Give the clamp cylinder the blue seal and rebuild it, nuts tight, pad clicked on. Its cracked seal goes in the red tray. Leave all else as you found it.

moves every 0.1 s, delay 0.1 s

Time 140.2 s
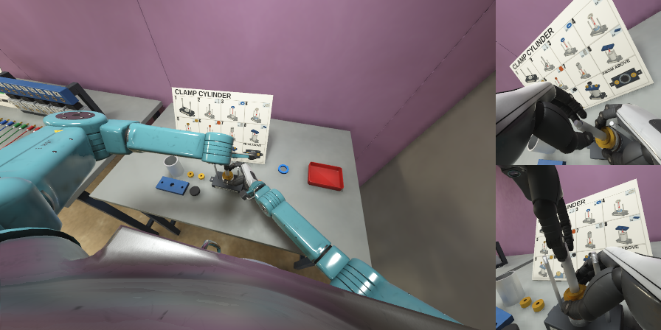C554 R479640337416550522514481597034t515521625i521565625m504574626e558607246 L478621338500600500528500404023t515473624i524434625m506434625e413562311 E514554

hold
Rt501507499i500499500m501495499 Li500505500m500505500
Rt501511498i500496499m501493498 Lt500496500i500505500m500505500
Rt501514498i499494499m501492498 Lt500496500i500505500m500505500
Rt501513498i499496499 Lt500501500i500505500m500505500
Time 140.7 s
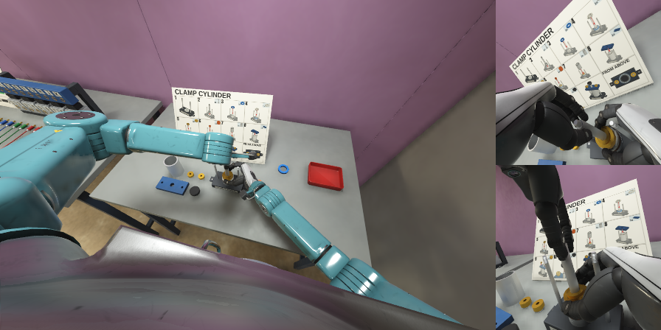C554 R479640337416550522514481597033t515521624i521565624m504574626e558607246 L478621337500600500528500404011t515467624i524441626m506441626e413562311 E514554

Rt501511498i500499500 Lt500499500i500501500m500501500
Rt500508499i500501500m500493498 Lt500493498i499502499m500503498
Rt500506499i500502500m500494498 Lt501486496i499504498m499505497
Rt500505499i500502500 Lt501483494i498507497m499507496
Rt500504500i500502501m501495499 L500499500
L500496500500501500500i499508497m500508497
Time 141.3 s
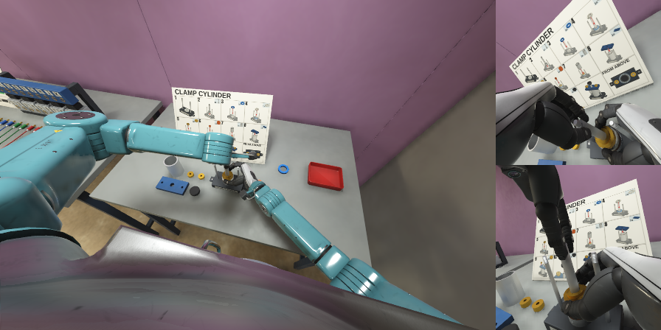C554 R479640337416550522514481597033t515521624i521566624m504574626e558607246 L478621337500600500528500404007t515465624i523443625m506443625e413562311 E514554

Rt500506499m500494499 L500495500500505500500t501490497i499506498m500505498
Rt500505499m500495499 L500496500501512500500t501489497m500506498
Rt499504499 L500497500500523500500t501487496i498507498m500507497
Rt499503499i500501500 L500498501500538500500t501485495i498508497e469482489
Rm500496499 L500498500500548500500
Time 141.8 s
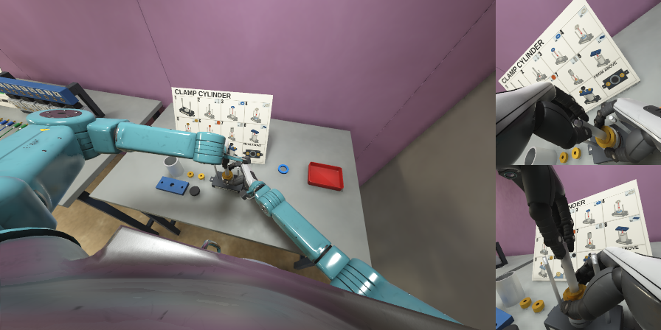C554 R479639337416550522515481597034t516521625i521567625m504574626e558607246 L478620337500600500503500400007t516465624i524442626m506443625e408560310 E514554

L499498499500551499500t500485495
Rt499506499i500499499m500495499 L500498499500550499500
Rt499510499i500496499m500494499 L500498500499547499500e483476493
Rt499512498i500495499 L500498500499543499500e494472501
Rt500513498m501493498 L500497501500537499500
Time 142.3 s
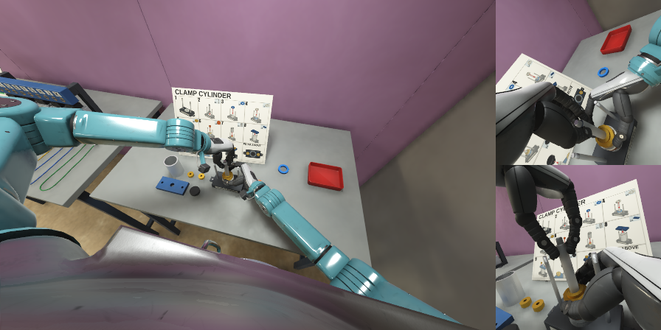C554 R479639337416550522514481597033t516521625i521566625m504574626e558607246 L478620337499600500424499435007t517465624i523442625m506443625e394549303 E514554

Rt499510498i500498499m501494498 L500497501500532499500
Rt499508499i500501500 L500498501500530500500
Rt499505499i500502500m500495499 L501498501500531500500
Rt499504499m500495499 L501498500500532500500t499485495e510503507
Rt498504499 L501498499499533500500
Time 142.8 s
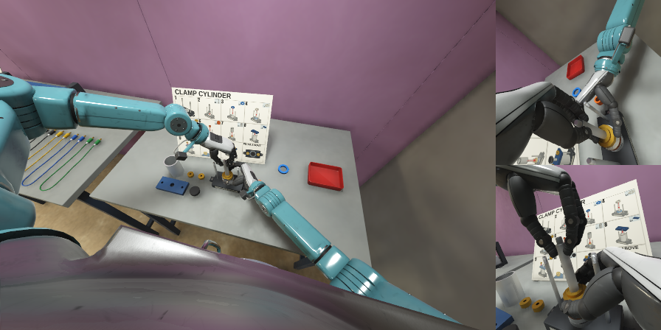C554 R479639337416550522515481597034t516521625i521567625m504574626e558607246 L478620338499600500401500488007t517465624i523442625m506443625e396541307 E514554

Rt498506499i500499500 L500498499499537500500
Rt498510499i500497500m500494499 L500498499500544500500
Rt499513497i500495499m500493498 L501498499500550500500e535509518
Rt498512497 L501498499500552500500
Rt498508499i499499500m500494499 L501498500500552500500t498486495e545503518
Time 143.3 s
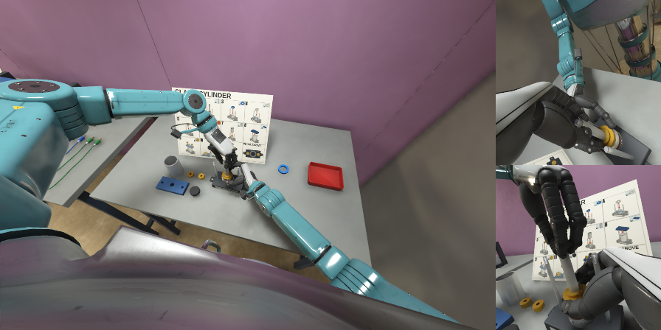C554 R479639337416550522515481597032t516522624i521565625m504574626e558607246 L478620338500600500420500560007t516465624i523442625m506443625e407548313 E514554

Rt498506499i499500500 L500498500500552501500
L500498500500552501500
Rt498505499i500501500m501495499 L500498499500552501500e545497510
Rt498504499 L500498500501552501500
Ri500501500m500496499 L499497501501552501500
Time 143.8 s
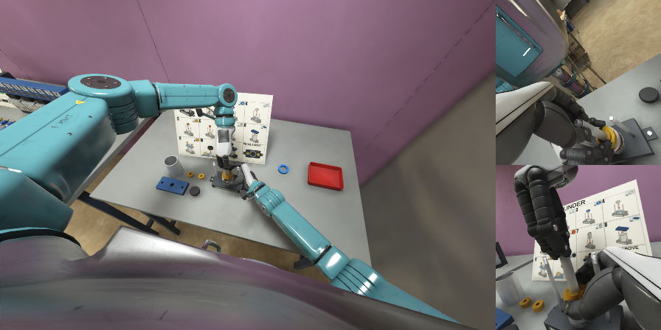C554 R479639337416550522515481597034t515521625i521566625m504574626e558607246 L479620337501600499502501600007t516465624i523442625m506443626e430549320 E514554

Rt498505499 L499498500501552501500e527492503
Rt498508499i500498500m500495499 L499498500501553501500
Rt499511498i500496499m500494499 L499498501501545501500
Rt499511498 L500498501501525501500
Rt498509498
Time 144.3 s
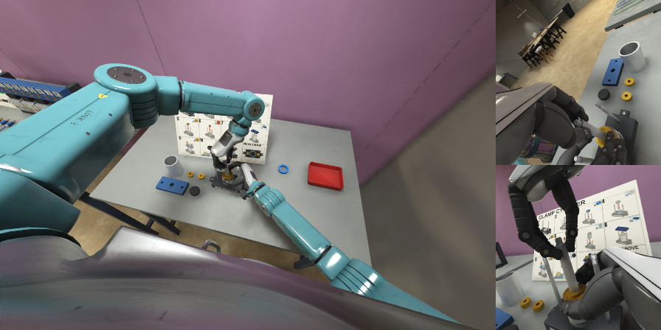C554 R479639337416550522515481597033t516522624i521566625m504574626e558607246 L478620337500600499577500563007t516465624i523442625m507443626e443546321 E514554

Rt498508499i500499500
Rt498507499
Rt498506499 Lt498488496i499507498
Rt498505499i499500500m501495499 L500498500500498500500t499495499i500503499m500503499
Rt498504499i500501500 L500498500500496500500t500501500i500499500m500499500
Rt498503499 L500498500500491500500
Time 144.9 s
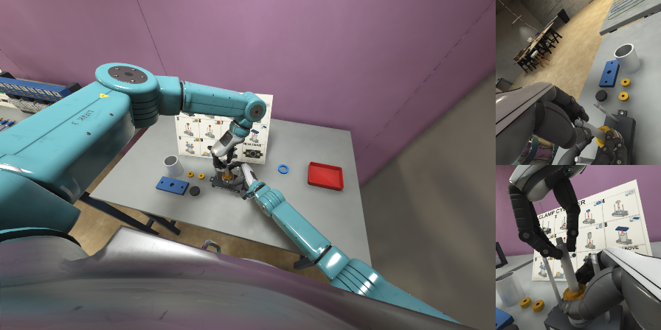C554 R479639337416550522515481597034t515521625i521566625m504574626e558607246 L478620338500600500578500563008t515466624i524442626m507443626e443546321 E514554

Rm500495499 L499499500500484500500t501501500i499498500m500498500e497500500
R499499500t499506499i500499500 L499501500500469500500t501502500i500498500m500498500
Rt499510498i500496499m500493498 L500502500500454500500t501504500i500495500m500495500
Rt500512498i500495499m500492498 L500502500500446500500t500506500i500494500m500492499e476507498
R500499500t500511498 L499501500500444500500t499503500m500494500
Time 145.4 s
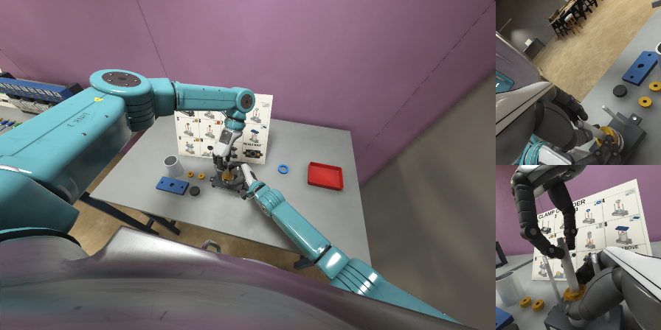C554 R479639337416550522514481597033t515522624i521565624m504574626e558607246 L478620338500600500534500594017t516470625i524438626m507438626e440548321 E514554

Rt500510498i500499500 L500501500500443499500m500497500e458502494
Rt500508499i500501500m501493498 L500501500500443499500
Rt500507499 L500501500500444499500
Rt499506499i500502500m501494498 L499501499500444500500e450497484
Rt499505499 L499501499500443500500
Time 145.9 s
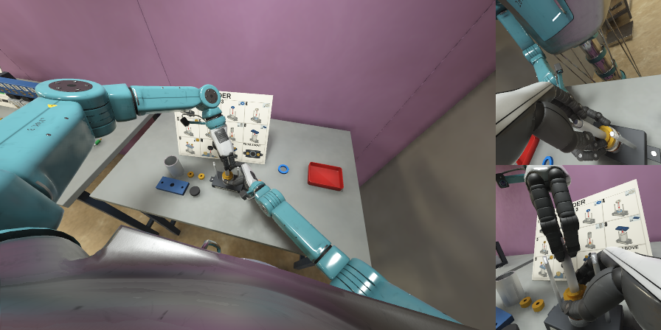C554 R479640337416550522514481597033t515522624i521565624m504574626e558607246 L478621338499600500437499577023t515472625i523434626m507434626e418550317 E514554

L500500499501444499500e456489480
Rt500507499i500499500 L500501499501451499500
Rt500510499i499497500m500493499 L501500499501461499500e479483489
Rt500511498m500493498 L501500499500466499500
Rt500510498 L500500499500468499500
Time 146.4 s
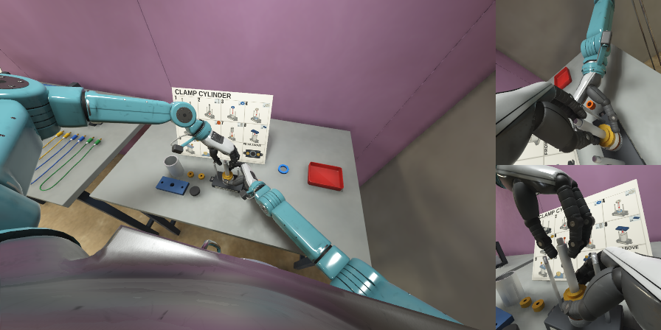C554 R479639337416550522514481597033t515522625i521565625m504574626e558607246 L478621338499600500400499501023t515472625i523434626m507434626e400543309 E514554

Rt500507499i501500500m500493498 L500500499500471499500e492492495
Rt500505499i500501500m500494498 L501500498500473499500e491506493
Rt500504499i500502500 L501500499499472500500e490519491
Rt500503500m501495499 L500500500500469500500
Ri500502500 L500500501501463500500
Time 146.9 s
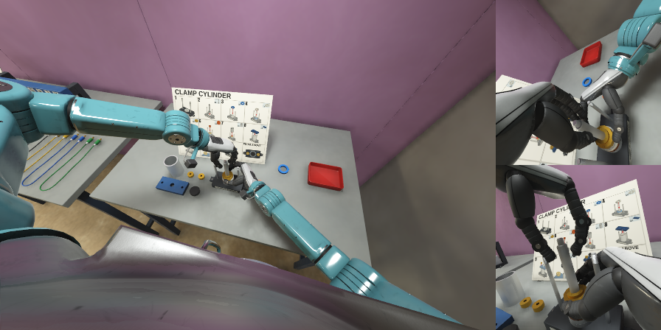C554 R479639337416550522514481597034t515521624i521566625m503574626e558607246 L478621337499600499413499450023t515472625i523434626m507434626e395543305 E514554

Rt500506499i500499500m501495499 L500499501501457500500
Rt500507499 L501499501501451499500
Rt500506499i500499500 L501499501501446499500
Rt500505499 L501500501501444500500
Rt500504499i500501500 L500500500500444501500e545523518
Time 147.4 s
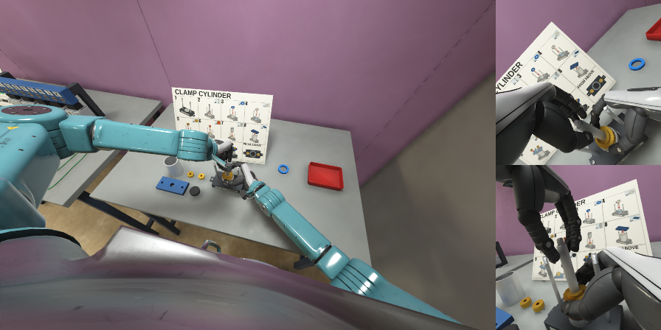C554 R479639337416550522514481597034t515521625i521566625m504574626e558607246 L478621338501600500481500402023t515472625i523434626m507434626e400555306 E514554

L500500499500459501500
hold
Rt500507499i500499500 L500501500500496501500
Rt500510498i500497499m500494498
Rt500511498
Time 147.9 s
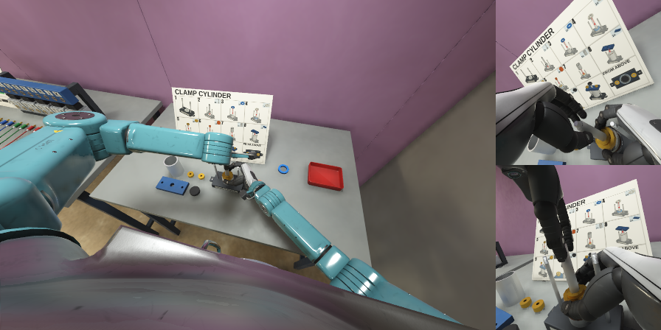C554 R479639337416550522514481597034t515521624i521566625m504574626e558607246 L478621338500600500528500404023t515472625i523434626m507434626e413562311 E514554

Rt500510498
Ri500499500m501493498 Lt500498500i500502500m500502500
Lt500494500i500506500m500506500
hold
Lt500495500i500506500m500506500
Lt500500499i500506500m500506500
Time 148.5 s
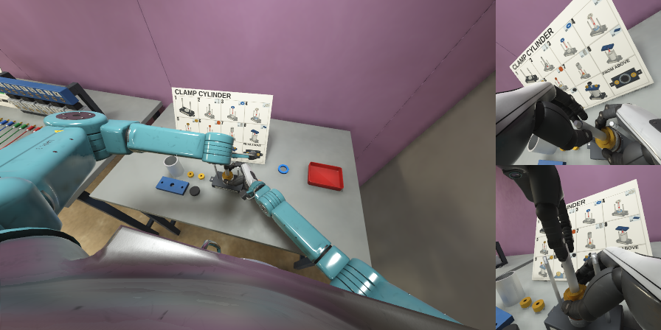C554 R479639337416550522514481597032t515522624i521565624m504574626e558607246 L478621338500600500527500404014t515468625i523439626m507438626e413562311 E514554

Rt500508499 Lt500501500i500506500m500506500
Li500507499m500501499
Rt500508499 Lt501494499i500502499m500502499
Rt500507499i500501501m500494499 L500500499t501486496i499503498m499504497
Lt502484495i499504498m499506497
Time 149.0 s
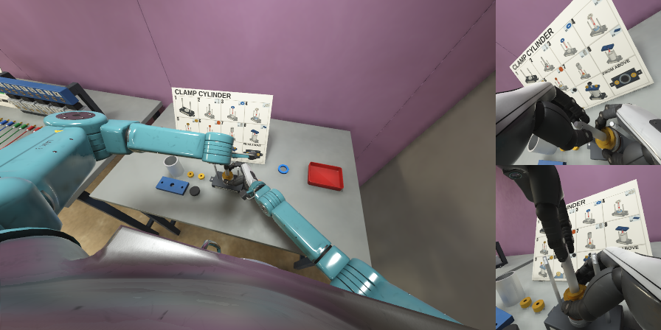C554 R479639337416550522514481597032t515521624i521564624m504574626e558607246 L478621338500600500527500404010t515469625i524445626m507443626e413562311 E514554

Rt500505499i500501500 Lt501488496
Rt500504500i500501500 L500497500t501489497i499506498
Rt500503500i500502500m501495499 L500495499500502500500m500506498
L500495499500507500500i498507498
Rt500503499i500502500m500496499 L500496500500514500500t501487496i498507497m500507497
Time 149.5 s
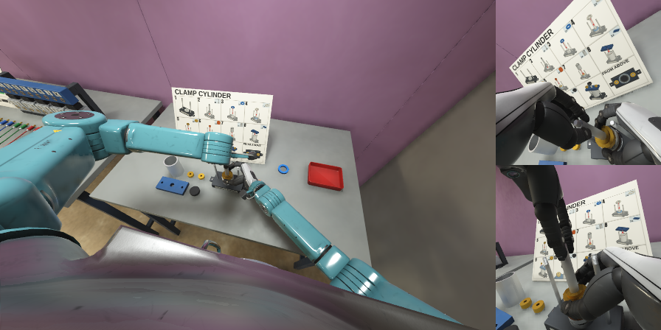C554 R479639337416550522514481597034t515521625i521567625m504574626e558607246 L478620337500600500525500403007t515466624i524444626m506443625e412562311 E514554

Rt499503499 L500497500500527500500t501485495i498508497
L500498500500542500500t500484495i498509497e466480488
Rt499507499i500498500m500496499 L500498500500550499500m500507497
Rt499511498i500496499m500494498 L500498500500552499500
Rt499515497i500493498m501493498 L500498500500549499500
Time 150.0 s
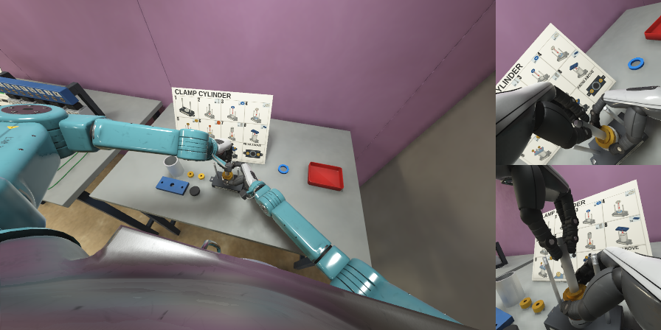C554 R479639337416550522514481597034t516521624i521567625m504573626e558607246 L478620337499600500461499408007t516466624i524444626m506444626e400555307 E514554

Rt499513497i500495499 L500498500499545499500e487476495
Rt499511498i500497500 L500497500499542499500
Rt499510498i499499500 L500497500500537499500e503475506
Rt499507499i499501500m500495499 L500498500500532499500
L500498501500530500500
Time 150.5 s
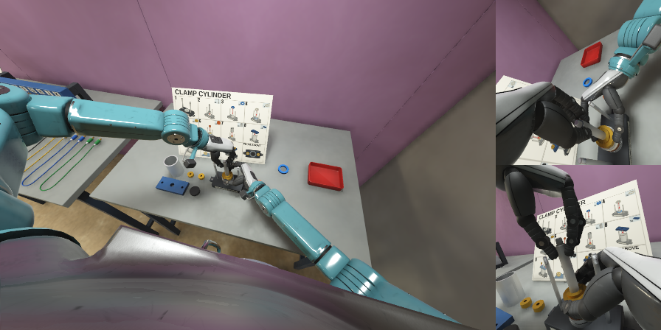C554 R479639337416550522515481597032t516521624i521565625m504573626e558607246 L478620337500600500408500460007t516466624i524444626m507443626e394544304 E514554

Rt499507499 L500498501500531500500
L500498500500533500500
Rt498506499 L501497499499534500500
L501497499499540500500e520508512
L501498499500547500500
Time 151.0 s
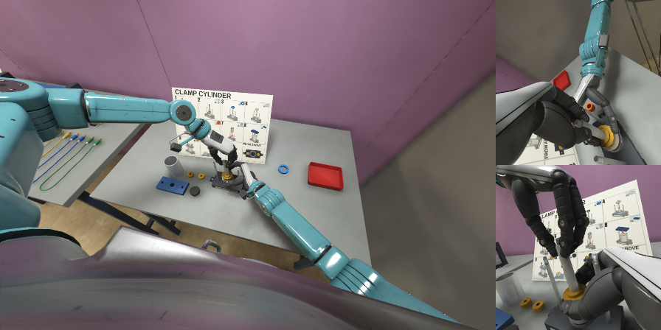C554 R479639337416550522515481597033t516521624i521566625m504574626e558607246 L478620337500600500402500518007t516466624i524444626m507443626e399545308 E514554

L501498500500551500500
L501498500500552500500
L500498499500552500500e545502517
L500498499500552501500
L500497500501552501500
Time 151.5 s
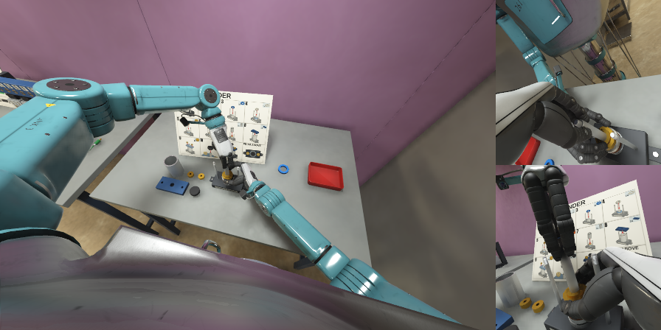C554 R479639337416550522515481597033t516521624i521566625m504574626e558607246 L478620337501600500455501589007t516466624i524444626m507443626e418549317 E514554

L500498500501552501500e543496509
L500498500501552501500
L499497501501552502500
L499498501501552501500e525491502
L499498501501552501500
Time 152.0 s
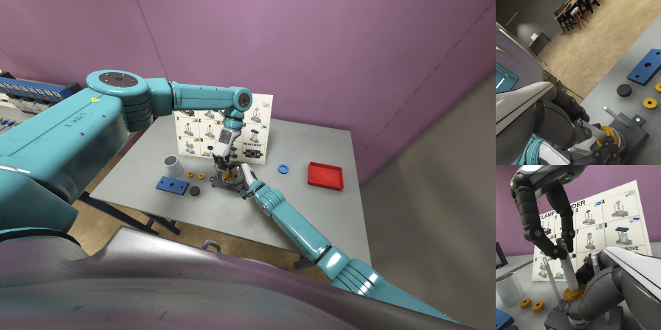C554 R479639337416550522515481597033t515521624i521566625m504574626e558607246 L478620337501600499546500589007t516466624i524444626m507444626e438548321 E514554

L499497500501538501500
L500498500501517501500
hold
hold
hold
L500498500500498500500t499490497i498506498m500505498
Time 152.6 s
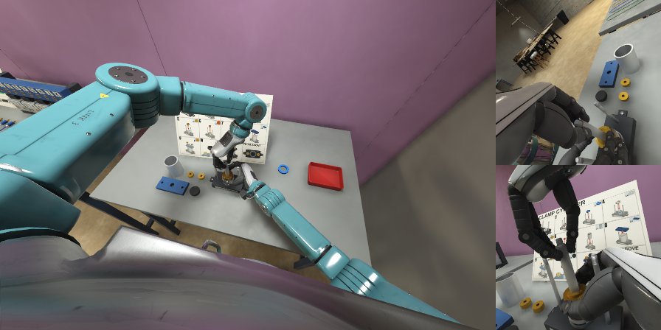C554 R479639337416550522515481597033t516521624i521566625m504574626e558607246 L478620337500600500579500561007t516466624i524444626m507444626e443546321 E514554

L500498500500495500500t500498499i500501499m500501499
L500498500500489500500t500501500i500499500m500499500
Rt497507499i501500500 L500499500500482500500t500501500i500499500m500499500
R499499500 L499500500500466500500t500501500i500498500m500498500e491504500
Rt498506499 L499501500500452500500t500502500i500497500m500498500
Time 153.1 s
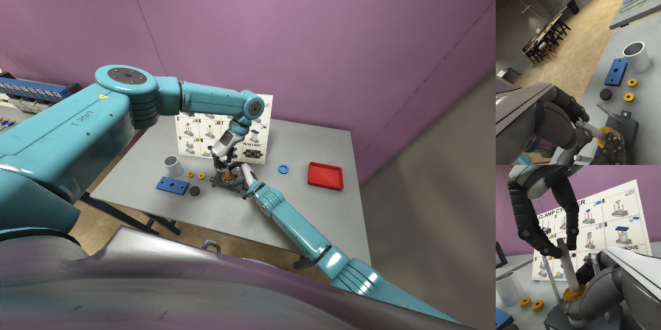C554 R479639337416550522514481597033t515521624i521566625m504574626e558607246 L478620338500600500568500573011t515468625i525442626m507442626e443547321 E514554

Ri499499500 L499502500500445500500t500506500i500491500m500493500
R500499500t499505499 L500502500500444499500m500493499e464504496
L500501500500443499500t500503499i499495499
Rt499504499i500501500 L500500500500443500500t500499500
Rm500495499 L500501500500443500500t500499500e450498486
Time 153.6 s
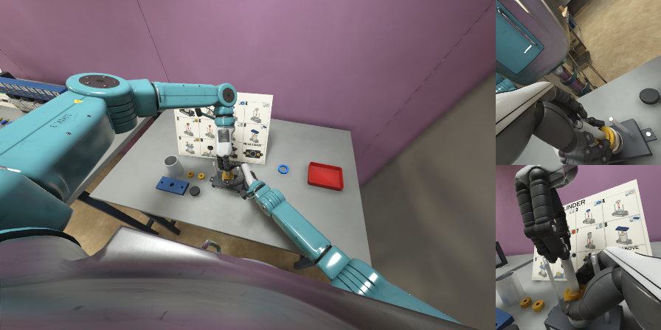C554 R479639337416550522514482597033t515521624i521566625m504574626e558607246 L478620338500600500479500598024t515474625i524434626m507435625e428549320 E514554

L500501500500443499500
Rt499508499i500498500m500494499 L500501499501443499500
Rt500510498i500496499m501493498 L499501499501445499500e459489481
L500500499500454499500
Rt500508499i500499500 L500500499500463499500e481483490
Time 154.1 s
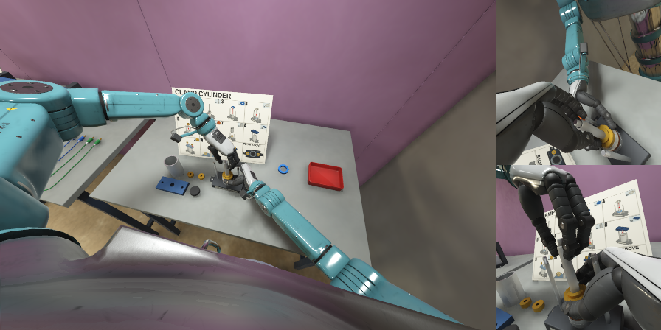C554 R479639337416550522514481597033t515522624i521565625m504574626e559607246 L478621338499600500405499532024t515473625i524434625m507434625e403546311 E514554

Rt499506499i500501500m500494498 L500501500501467499500
L500500499501468499500
Rt499505499i500502500 L501500498500471499500e493496495
L502499498499473499500e490511492
Ri500500501 L500500499499472500500e489521490
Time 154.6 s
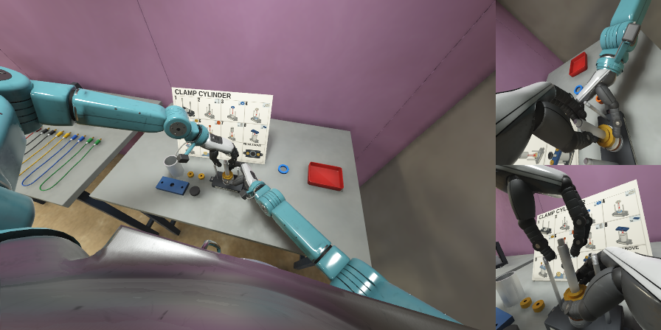C554 R479639337416550522514481597033t514522624i521566624m503574626e558607246 L478621338500600500404500471024t515473625i524434625m507434625e397539307 E514554

Rt500509499i500498500 L500500500500468500500
Ri500497499m501493498 L500500501501462500500
Ri500498499 L501499502501456500500
Rt500506499i500501500m501494499 L501499502501450500500
Rt500504499i500502501 L500500501501445500500
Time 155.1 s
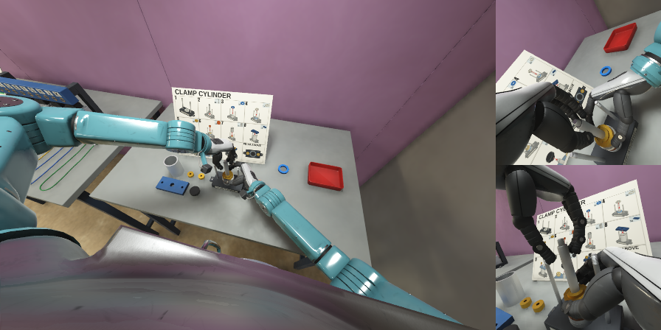C554 R479639337416550522514481597032t514522625i521564624m503574626e559607246 L478621337500600499440499420024t515473625i524434625m507434625e395550304 E514554

Rt500503499i500503501m501495499 L500500500501443500500
L501500499500445500500e544522517
Rt500503500 L501500499500464501500
Rt500505500i500499500 L500500499500486501500
Rt500508499i500498499m500494498 L499501499500497501500
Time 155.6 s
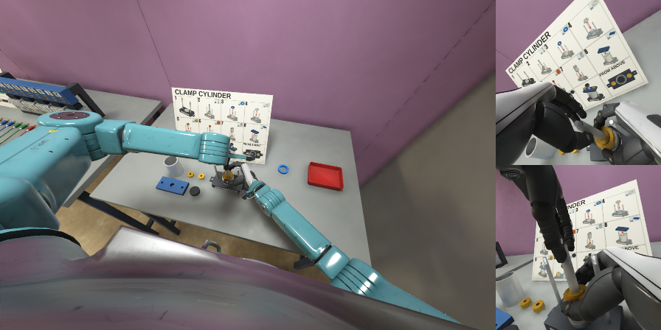C554 R479639337416550522514481597035t515521624i521567625m504574626e558607246 L478621338501600500525500403024t515473625i524434625m507434625e412562311 E514554

Rt500507499
Rt500505499i500501500m500495499
Rt500504499 Lt500497500i500502500m499503500
Lt500494500i500504500m499505500
L500500500m500505500
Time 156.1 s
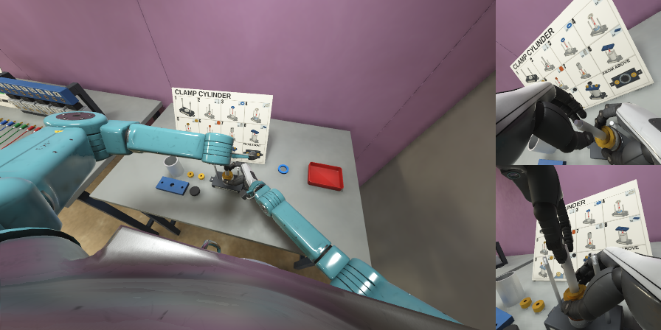C554 R479639337416550522514481597034t515521625i521567625m504574626e558607246 L478621337500600500528500404023t515472625i524434625m507434625e413562311 E514554

Rt500506499i500499500 Lt500495500i500504500m500505500
Rt500507499i500498500 Lt500495500i500504500m500505500
Rm501494498 Lt500500499i500504500m500505500
Li500504500m500503500
Rt500505499m501495498 Li500505500m500500499
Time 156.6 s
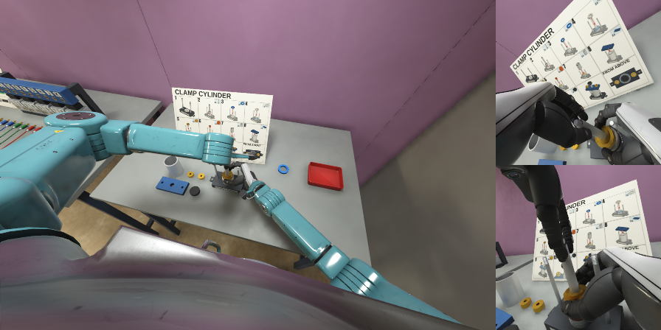C554 R479639337416550522514481597033t515521624i521566625m504574626e558607246 L478621337500600500528500404011t515467625i524440625m506442626e413562311 E514554

Rt499504499i500501500 Li500505500
Lt500494499i500501499m500503499
Rt500506499m500495499 Lt501489497i499502498m500506498
Rt500509499i500498500m500494499 Lt501492498i499500499m500504499
Rt500511498i500497499 Lt501492498i499502499m500504498
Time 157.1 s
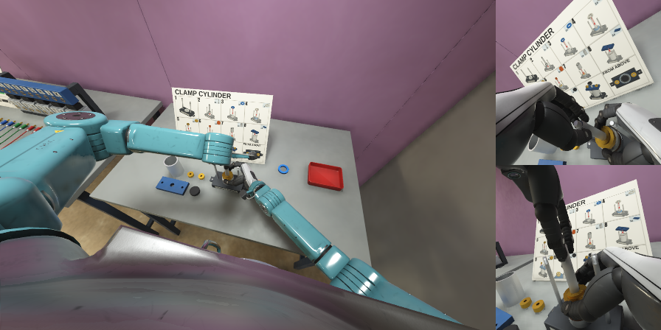C554 R479639337416550522514481597034t515521624i521566625m504574626e558607246 L478621337500600500528500404009t515467624i524443625m506443625e413562311 E514554

Ri500497499m500493498 L500498500500501500500t501491498i499504499m499505498
Rt500508499i500499500 L500496500500503500500t501490498m499506498
Rt500506499i500501500m501494498 L500496500500509500500t501490497
Rt500505499i500502500 L500497500500518500500t501489497i499505498m500507497
Rt500504499 L500498500500532500500t501488496i499506498m500507497
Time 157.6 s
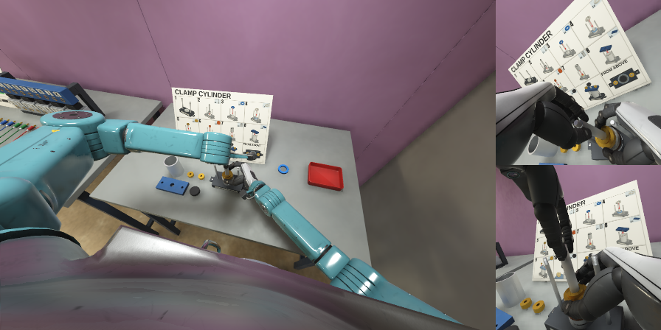C554 R479639337416550522514481597032t515521624i521565625m504574626e558607246 L478620337500600500522500402008t516466624i523442625m506443625e411561311 E514554

L500498500500544500500t500486495i499507497m500508496e465480487
Rt499508499i500499500 L500499500500551500500
Rt499513498i500496499m500493498 L500498500500552499500
Rt500515497i500494499m500492498 L500498499499548499500t498486495
Ri499496499 L500498499499544499500e491474498
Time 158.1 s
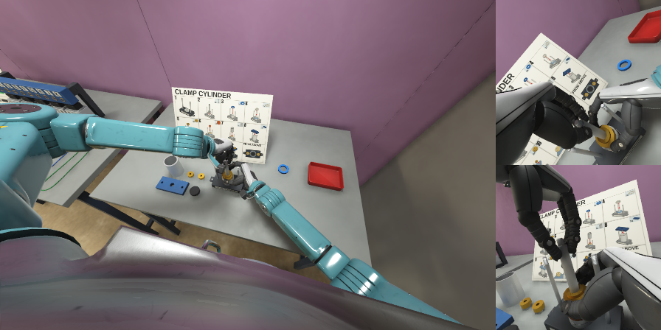C554 R479639337416550522514481597033t516521624i521565624m504574626e558607246 L478620337499600500448499415007t517466624i524443625m506444625e396553304 E514554

R500500500t499511498i499499500m500493498 L501498500499540499500
Rt499509498i500501500 L500498501500535499500
Rt499506499i500503501m500494499 L500498501500531499500
Rt499505499i500503501m501495499 L500498500500530500500
Rt499504500 L500498500500532500500e511500508
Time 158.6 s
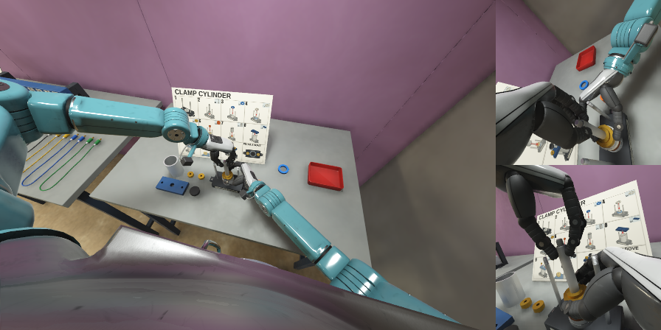C554 R479639337416550522515481597032t515521624i521565624m504573626e558607246 L478620337500600500405500468007t517465624i524442625m506444625e395542305 E514554

Rm501495499 L501498500500534500500
L501498499499535500500
Rm500496499 L501498499499541500500
Rt499504499 L501498499500548500500e532510517
Rt499503499i500501500 L501498499500552500500
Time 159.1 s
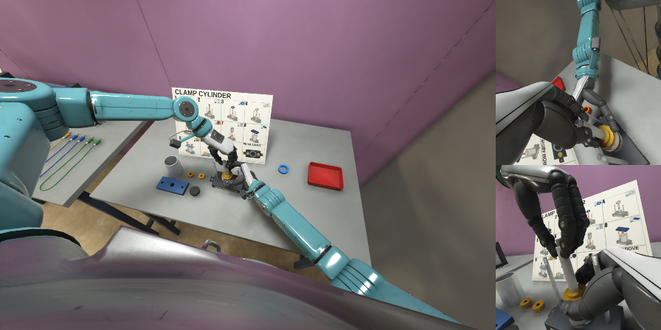C554 R479639337416550522515481597034t516521625i521567625m504574626e558607246 L478620338499600500405499530007t517465624i524442625m506444625e403546310 E514554

L500498500500552500500t497486495
L500499500500552500500e547502517
Rt499508498i500498499m500496499 L500499500500553501500
Rt499512498i500495499m500494499 L500498500500553501500
Rt499513498i500495499 L500498500501552501500e540496507
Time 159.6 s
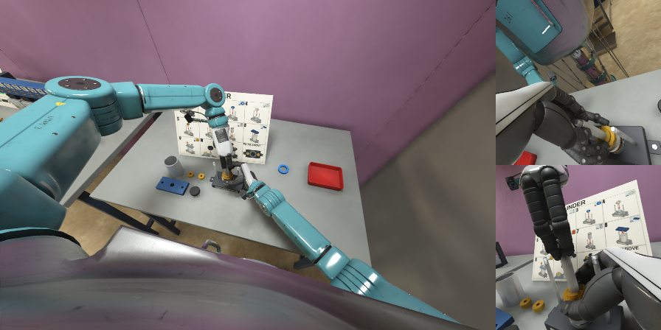C554 R479639337416550522515481597034t516521624i521567625m504574626e558607246 L479620337501600500469501595007t516465624i524442625m506444625e425549319 E514554

Rt499514497i500494499m500492498 L499498500501552501500
Rt499512498i500496499 L499498500501552502500
Rt499510498i500498499m500493498 L499498500501552502500e524490502
Rt499507499i499500500m501494499 L500498501501549501500
Rt498505499i500501500 L499498501501532501500
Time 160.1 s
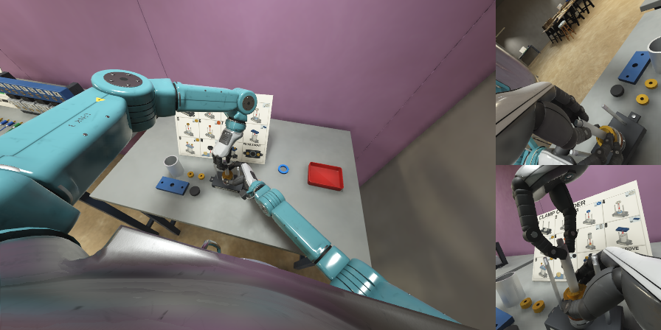C554 R479639337416550522515481597032t516522624i521565624m504574626e558607246 L479620337501600499559500581007t515465624i524442625m506444625e441547321 E514554

Ri500501500m500495499
Rt498504499i500501500
hold
Rt499506499i500499500m501494498
Rt499510498i500497499m501493498 Lt499493498i499503499m500504498
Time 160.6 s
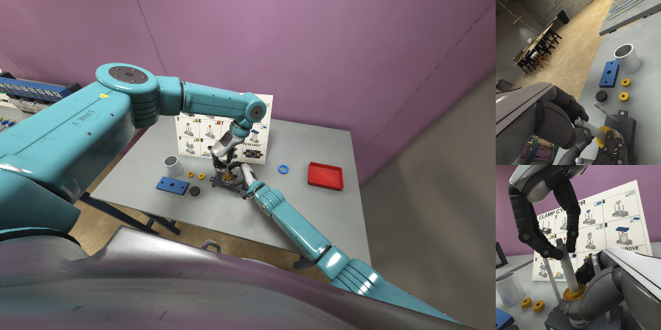C554 R479639337416550522514481597034t515521624i521567625m504574626e558607246 L478620337500600500579500562007t515465624i524442625m506444625e443546321 E514554

Rt499511498i500496499 Lt501500500i499500500m500501500
Lt500501500i500499500m500499500
Rt499511498 Lt500501500i500499500m500498500
Ri499499500m500492498 Lt500501500i500498500m500498500
Rt499510498 L500500500t500502500i500497500m500497500
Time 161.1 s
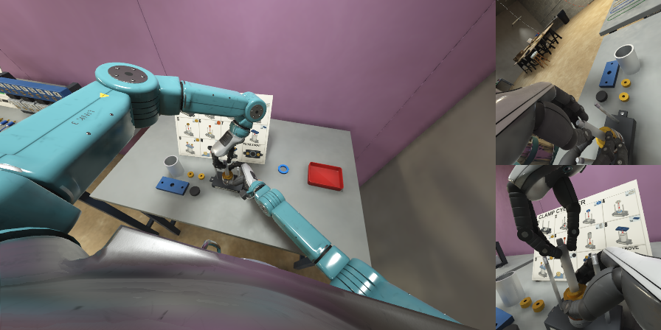C554 R479639337416550522514481597032t515522624i521565624m504574626e558607246 L478620337500600500579500562011t515467624i524441625m506442626e443545321 E514554

Rt499509498m500493498 Lt500508500i500493500m500490500
Rt499508498i500500501 Lt500509500
Rt499507499 Lt500505500i500495500m500494500
Lt500501500
Rt500506500i500501500m501494499 Lt500499500
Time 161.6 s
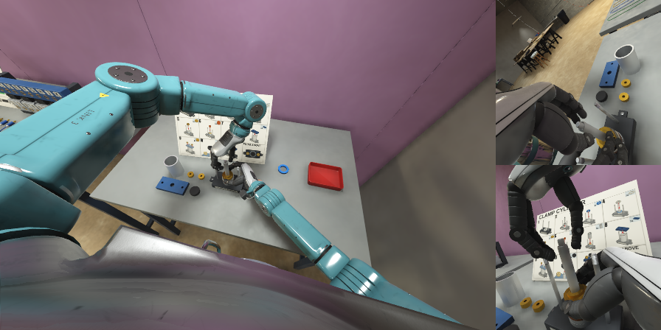C554 R479639337416550522514481597032t515522624i521565625m504574626e558607246 L478620338500600500579500562028t515476624i524434625m506432626e443545321 E514554

Rt500505500i500502500 Lt500499500
R500499500t499504499m501495499 L500500500500488500500t500499500
R500498500t499503499i500502500 L500500500500466500500
R500497500t500503499 L499500500500450500500e483506499
R500496500t501503500m500496499e504500502 L499501500500444500500
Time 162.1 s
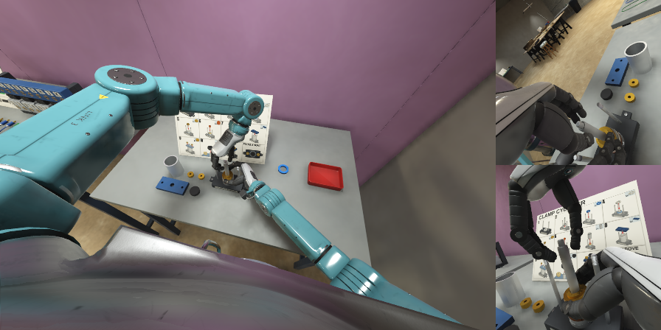C554 R479639337416550522514481597034t514521625i521567625m504574626e558607246 L478620338500600500563500578027t515475624i524432625m506432626e442547321 E514554

Rt501506499i500499500m500495499 L500500500500443500500
Rt501509498i500497499m500494498 L500500500500443499500
L500500500500443499500e453500491
Rt501507499 L500500500500443500500
Rt501509499i500498500 L500500500500443500500
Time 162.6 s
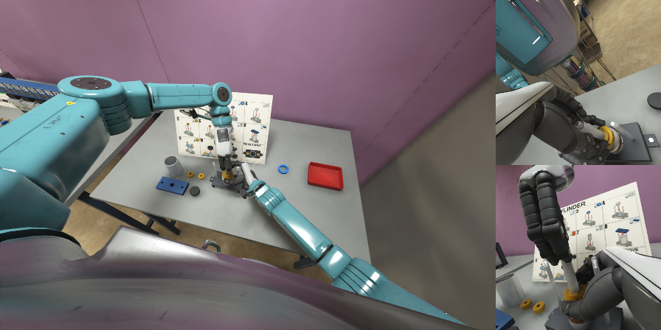C554 R479638337416550522514481597033t515522624i521566624m504574626e560607246 L478620338500600500466500594027t515474624i524432625m506432626e424549319 E514554

Rt501512498i500497499m500492498 L500500499501443499500e450494481
Ri500496499 L499499499501446499500
Rt500510498i500498500m500493498 L500499499501451499500e466486483
R500499500t500508499i500501501 L500500500501455499500e476482487
Rt500506499i500502501m501494499 L501500500500462499500
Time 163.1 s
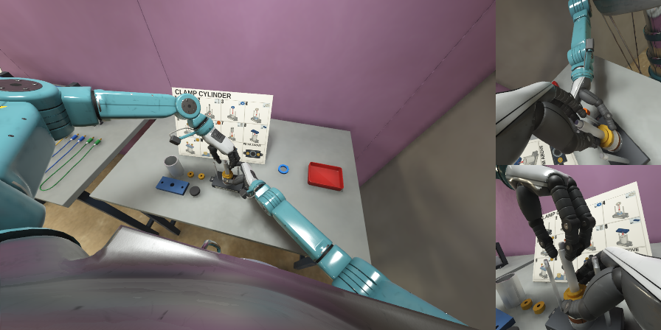C554 R479638337416550522514481597031t516522624i521564624m503574626e560607247 L478620338499600500403498522027t515474624i524432625m506432626e402545310 E514554

Rt499505499i500503500 L500499499500468499500
Rt499504499i500503500 L500500498500472499500
Rt499502500m500495499 L501500498500472499500e491506493
L501500499499469500500e487523489
Rt500506499i500499500 L500500500500464500500e490534488
